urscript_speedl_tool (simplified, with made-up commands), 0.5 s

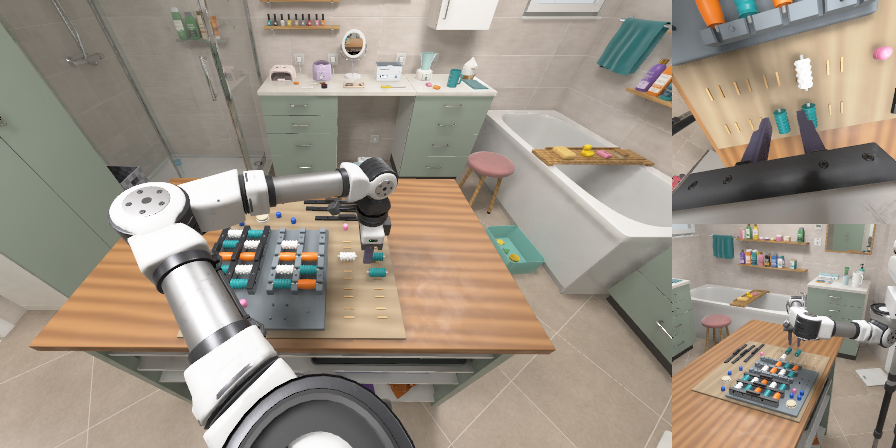R 79 495 402, 0 100 -1, -1 1 100, 36. Base. Camera 590, 0 70 71, 100 0 0

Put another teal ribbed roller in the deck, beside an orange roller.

speedl(in_tool([-0.055, -0.019, 0.058, 0.00, 0.00, 0.00]), a=5)
rq_move(172)
set_base([0.000, 0.000, 0.000])
